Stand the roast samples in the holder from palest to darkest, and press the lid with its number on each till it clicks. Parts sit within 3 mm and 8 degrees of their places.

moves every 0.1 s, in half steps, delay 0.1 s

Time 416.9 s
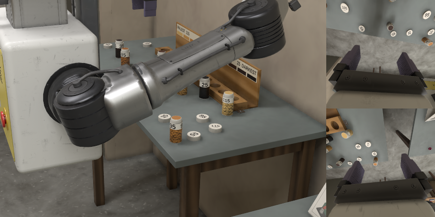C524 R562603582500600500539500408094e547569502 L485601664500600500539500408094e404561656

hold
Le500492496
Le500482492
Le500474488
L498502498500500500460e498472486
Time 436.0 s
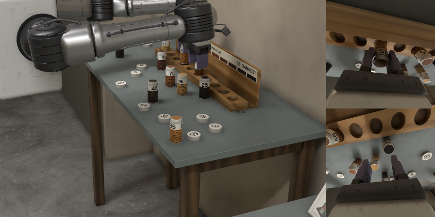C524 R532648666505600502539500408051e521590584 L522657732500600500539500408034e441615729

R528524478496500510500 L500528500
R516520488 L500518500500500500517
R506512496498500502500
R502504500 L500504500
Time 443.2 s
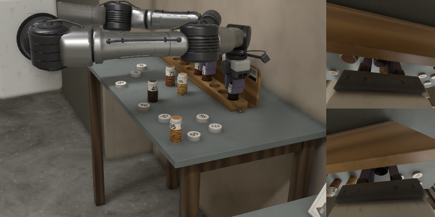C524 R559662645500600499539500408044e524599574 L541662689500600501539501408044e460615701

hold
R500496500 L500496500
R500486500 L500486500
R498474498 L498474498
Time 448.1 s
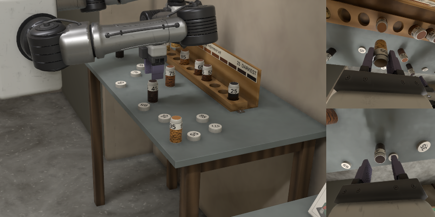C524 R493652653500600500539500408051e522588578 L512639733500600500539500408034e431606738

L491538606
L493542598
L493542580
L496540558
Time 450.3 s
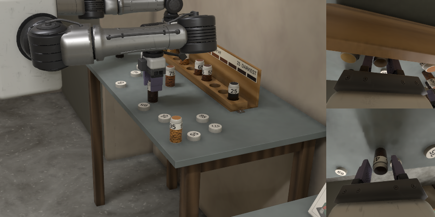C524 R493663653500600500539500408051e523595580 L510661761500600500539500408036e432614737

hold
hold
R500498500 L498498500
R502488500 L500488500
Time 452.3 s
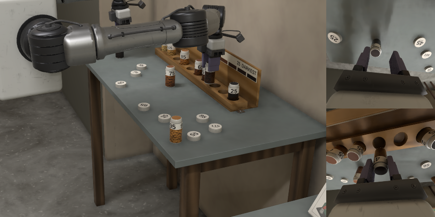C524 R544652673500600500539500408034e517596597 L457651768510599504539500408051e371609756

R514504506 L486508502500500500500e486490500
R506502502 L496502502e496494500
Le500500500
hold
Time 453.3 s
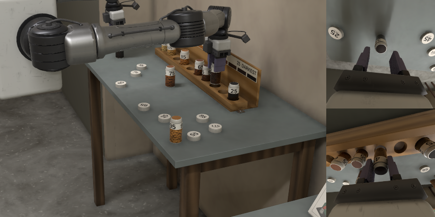C524 R547654674500600500539500408034e516597599 L454653769510599504539500408051e369608756

R500534500 L500546498
R500534500 L500544500
R500526500 L500532500
R500518500500500500517 L502518502500500500479
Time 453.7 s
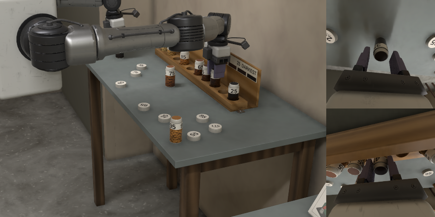C524 R547660674500600500539500408034e516600600 L454661768510599504539500408051e369611756

R500508500 L500510500
R500506500
hold
hold
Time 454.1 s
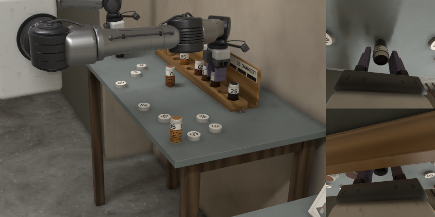C524 R547662674500600500539500408051e516601600 L454663768509599504539500408038e369611756

hold
R500496500 L500498500500500500492
R500486500 L502488498
R500474500 L506474494
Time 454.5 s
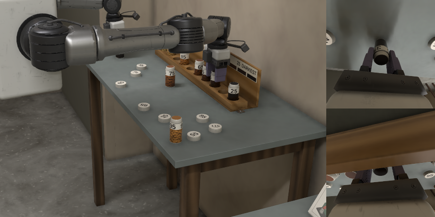C524 R547661674500600500539500408051e516601600 L454662768509599504539500408034e369611756

R500460498 L516460482500500500504
R498452494 L528454468
R492454478500496498500 L546456448
R486462460502492498500 L561462433
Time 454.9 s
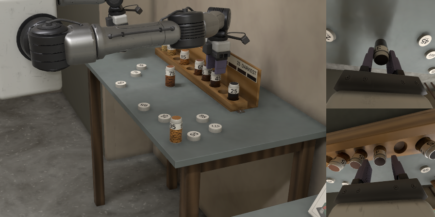C524 R546652673501600500540500408051e517595596 L460653762509599504539500408034e374610756

R477474436504486496500 L571468421
R469482418504482496500 L575470413
R463490404504480496500 L575472411e586498489
R459494398506480496500 L575472413
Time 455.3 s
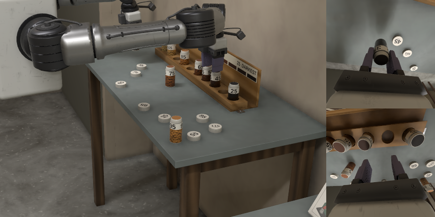C524 R540647657504600503551501414051e523590576 L475647745509599504539500408034e391611755

R457498396506478494500 L575472415
R457502394504478494500 L577472413
R459504394504478494500 L577472413
R459506394506478496500 L575474415
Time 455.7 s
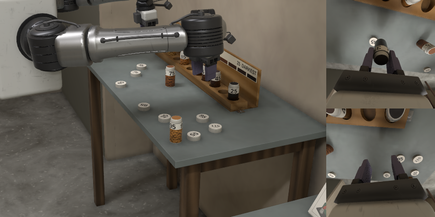C524 R532647635508599508563502423051e524589550 L491641727509599504539500408034e410610750

R457508394506476496500e477500382 L575474413500500498500e590486457
R457508394504478494500 L575476413e590482451
R459506396504478494500 L577476413e588482445
R459508396504478496500 L577478415
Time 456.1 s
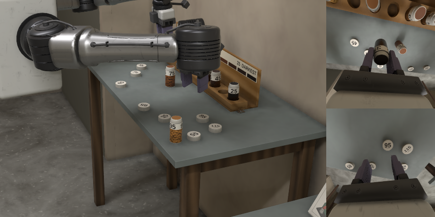C524 R523648613510598514575502434051e518590526 L507636709510599504539500408034e429607740

R457508394506478496500 L575480415
R457508396506478494500 L575482413
R459510402504480494500 L575486413
R463508410504482496500 L575490413
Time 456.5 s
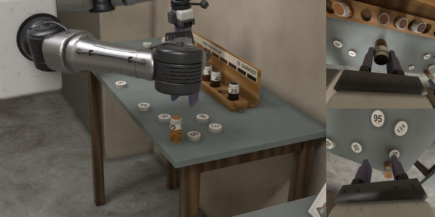C524 R515650592511597520584501446051e504594502 L523632691510599504539500408034e447604724

R471508428504484496500 L575496415
R478508446502488498500 L575504415e563478403
R488506468500494498500 L575516415
R496504484 L575528419
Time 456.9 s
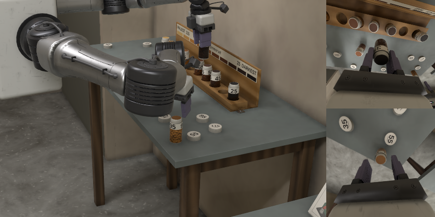C524 R510652580512597523589500454051e492597489 L538633674509599504540500408034e460601704

R498502494500498500500 L567552427
L555570438
L538576456
L524570474
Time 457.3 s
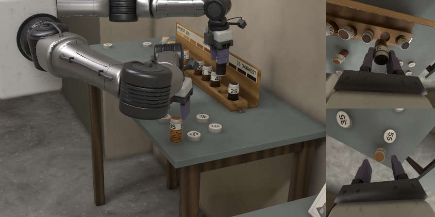C524 R510652579512597523589500455051e492598488 L550645660509599504540500408034e468604682

L512552490
L504532498
hold
L500504500
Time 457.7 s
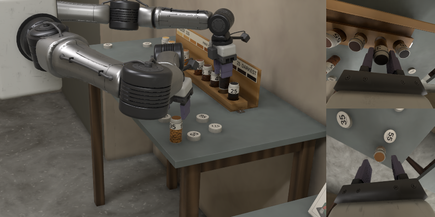C524 R510652579512597523589500455051e492598488 L552653659510599504539500408034e468608678

hold
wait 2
R500516504 L500512500
R498534506 L500524500
R498544506 L500534500
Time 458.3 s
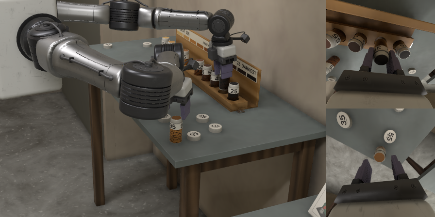C524 R510654579512597523589500455051e493598489 L552655659510599504539500408034e468609678

R498544502 L500532500
R500534500 L500526500
R500520500500500500479 L500518502500500500517
R502508500
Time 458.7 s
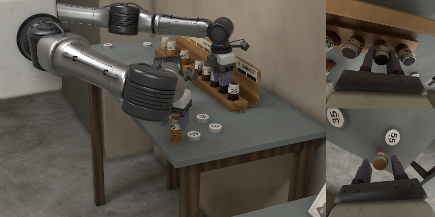C524 R509662580511597523589500455051e494600490 L552661659510599504539500408034e468612677

L502504500
R500502500
L500502500
hold
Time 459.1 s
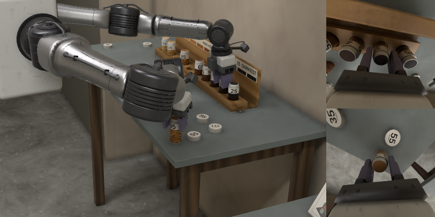C524 R510663580512597523589500455034e494600490 L552661659510599504539500408050e468612676

R500498500500500500493 L500498502
R500490500 L500486500
R500478500 L500474500
R500468500 L500464500
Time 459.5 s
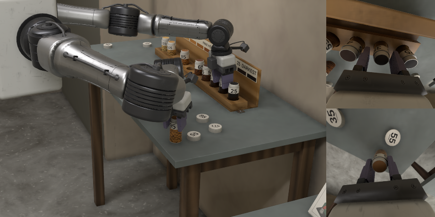C524 R509661580511597523589500455034e494600490 L552660659510599504539500408051e468611677

R500466500 L500460500
R500468500 L500460500
R500472500 L500466500
R500482500 L500478500
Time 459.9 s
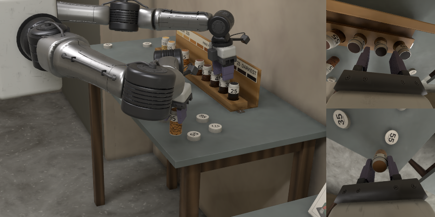C524 R509655580512597523589500455034e493598489 L552652659510599504539500408051e468607678

hold
hold
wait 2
B500500501
B500500509
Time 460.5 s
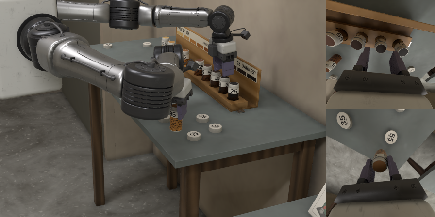C524 R509653580512597523589500455034e493598489 L552650659510599504539500408051e468607678

B500500523
B500500539
B500500554
B500500565
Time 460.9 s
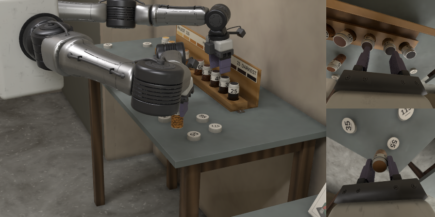C524 R511653589510597524592500462034e504598499 L547650671510599505546500411051e461607685

B500500571
B500500573
B500500571
B500500564
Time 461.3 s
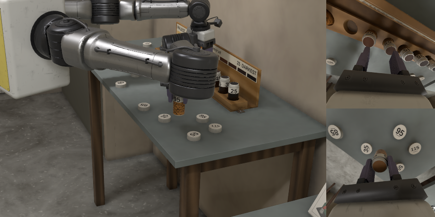C524 R512653613505597525598500481034e524598524 L531650701508599507563500423051e443607697

B500500553
B500500538
B500499522
R500500498502500500500
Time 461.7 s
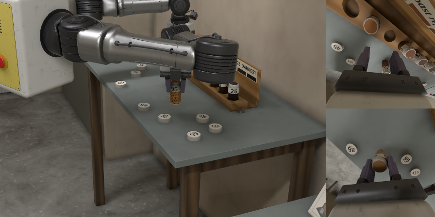C524 R510653630501597525600500495034e533598540 L516650719507599508574500432051e432607702

hold
hold
hold
hold
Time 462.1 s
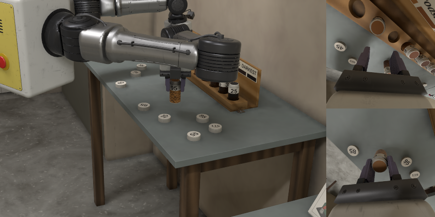C524 R510653630501596526600500496034e533598540 L516650719507599508574500433051e432607702

hold
hold
R500492510500502500500 L492498504
R502484524500506500500 L480496510
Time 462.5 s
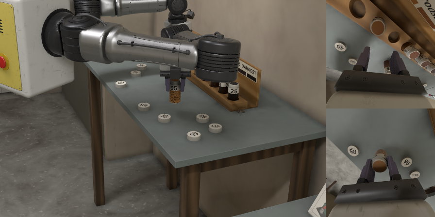C524 R510653630501597526600500495034e533598540 L516650719507599508574500433051e432607703

R502478548500512500500 L458496520
R501476568500518500500 L438496529
R503474590500526500500 L418496539
R505472606500530500500 L406494545
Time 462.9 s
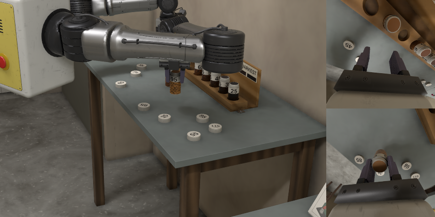C524 R511648643504597525598500483034e538595556 L504649725508599508574500433051e419611717

R505472614500530500500e521474628 L398494547e399512581
R505472614500532500500e511472628 L396492547
R505472614502532498500e503474620 L394494547
R505472614502532498500 L394494545
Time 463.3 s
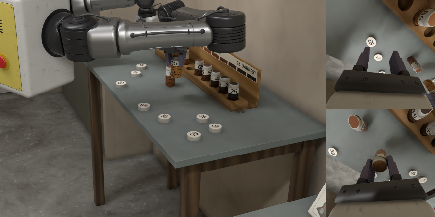C524 R512642667510597524592500461034e541590582 L483648734508599508574500433051e398613732

R505474614500532500500 L400494543
R505474616500532500500 L410494541
R505474614500532500500 L426494533
R505474614502532500500 L444494526
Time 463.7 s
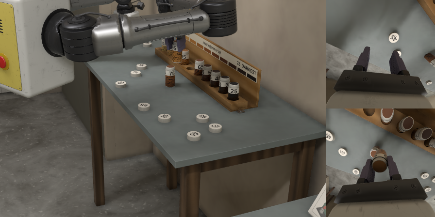C524 R513637691515597520581500441034e537587606 L464646742508599508574500433051e380614739

R505476614502532500500 L468496514
R507480614500530498500 L486498506
R507488614500530498500e441490608 L496498502
R505496612502532498500
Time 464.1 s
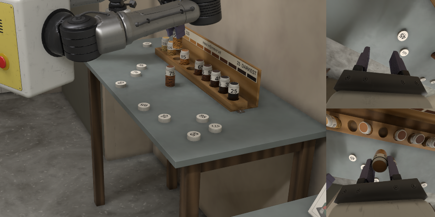C524 R513633715519597516565500424034e526585628 L459646744507599508574500433051e375614740

R505508612502532498500
R507524610500530500500
R507548598500526500500
R505570580502522498500
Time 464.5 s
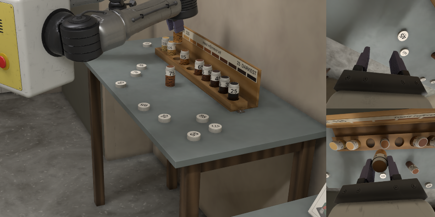C524 R514637737522597512547500412034e508590650 L459646744507599508574500433051e375614740

R504578556502516498500
R504570536500510498500
R506550516500504498500
R504532506
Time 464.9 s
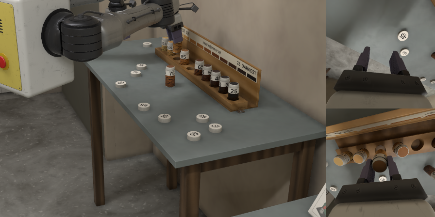C524 R514651746524597510539500408034e495599660 L459646744507599508574500433051e375614740

R504516500
hold
hold
hold
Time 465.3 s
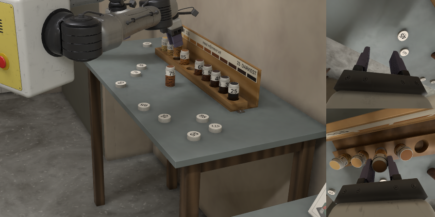C524 R514653746524597510540500408034e495601660 L459646744507599508574500433051e375614740

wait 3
R500510500
R502522500
R500534500
R500536500
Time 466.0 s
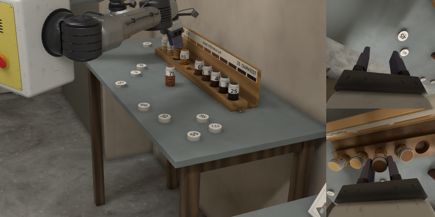C524 R515656746524597510540500408034e494603660 L459646744507599508574500433051e375614740

R500528500
R500516500500502500517
R500508500
hold
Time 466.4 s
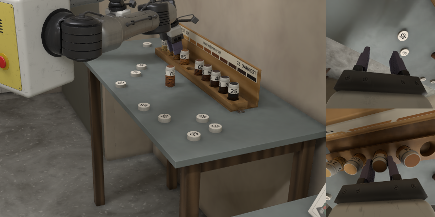C524 R515661746524597510539500408034e493605661 L459646744507599508574500433051e375614740

R500502500
hold
hold
R498498500
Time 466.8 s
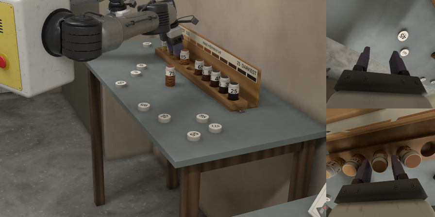C524 R515661746524597510539500408051e493605661 L459646744507599508574500433051e375614740

R500488500
R500474498
R500460498
R502452492
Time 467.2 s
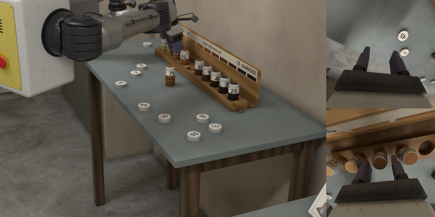C524 R514657745524596510539500408051e495603660 L459646744507599508574500433051e375614740

R504454476
R508462456 L502500498
R513472432 L506502490500502500500
R515478410 L514504482502504498500
